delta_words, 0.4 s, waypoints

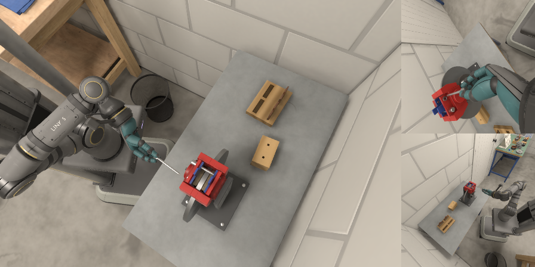R -169 578 154, 84 3 -55, -22 93 -29, 5, tips 13 31 105, 20 48 105, 6 49 106. Base. Camera 846, -8 94 34, 100 9 0

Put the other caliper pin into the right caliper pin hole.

R right 8 down 1 near 6 tipnear 1 ccw 1 close 5t500510497i499495499m500493497 B500500500
